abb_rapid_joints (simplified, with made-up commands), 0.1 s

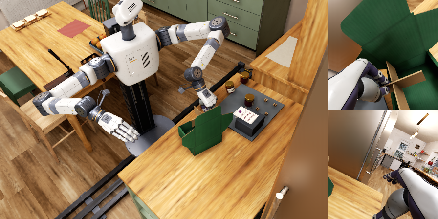R joints 95 78 -75 109 88 -40 24, 590 -301 352, 42 37 -83, 84 19 51, 96, tips 15 -12 123, 21 106 124, 4 106 125, -13 107 122, -28 104 102. L joints 112 35 -112 108 66 -70 87, 582 124 172, 0 0 -100, -99 -13 0, 0, tips 15 -39 125, 24 -50 126, 7 -53 125, -10 -43 56, -22 -42 51. Torso joints 660. Base. Camera 1327 -473 1288, -60 29 -74, 54 83 -12
T_ROB_R: MoveAbsJ [94.8,77.7,-74.7,108.9,88.0,-40.0,24.3], v10, fine, tool0;
T_ROB_R: g_MoveTo 96.0;
T_ROB_R: Set_thumb [15.0,-12.1,123.1];
T_ROB_R: Set_index [21.1,105.7,124.2];
T_ROB_R: Set_middle [4.0,106.4,125.3];
T_ROB_R: Set_ring [-12.5,106.7,121.6];
T_ROB_R: Set_little [-28.1,104.4,102.2];
T_ROB_L: MoveAbsJ [111.7,35.2,-112.2,108.2,66.1,-70.2,86.7], v10, fine, tool0;
T_ROB_L: g_MoveTo 0.0;
T_ROB_L: Set_thumb [15.0,-38.5,124.7];
T_ROB_L: Set_index [24.0,-50.1,125.7];
T_ROB_L: Set_middle [6.6,-53.5,125.1];
T_ROB_L: Set_ring [-10.4,-43.0,55.7];
T_ROB_L: Set_little [-21.9,-41.6,50.6];
Set_torso [659.6];
Set_base [0.0,0.0,0.0];

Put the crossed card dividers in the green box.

T_ROB_R: Set_thumb [14.9,-12.0,123.1];
T_ROB_R: Set_index [21.1,105.6,124.3];
T_ROB_R: Set_ring [-12.6,106.7,121.6];
T_ROB_R: Set_little [-28.1,104.3,102.2];
T_ROB_L: MoveAbsJ [108.8,33.2,-111.6,105.3,65.0,-64.3,79.4], v200, fine, tool0;
T_ROB_L: Set_thumb [18.1,-55.0,118.7];
T_ROB_L: Set_index [22.4,-44.9,124.1];
T_ROB_L: Set_middle [5.4,-46.5,122.2];
T_ROB_L: Set_ring [-10.6,-43.3,55.5];
T_ROB_L: Set_little [-21.5,-41.5,50.6];
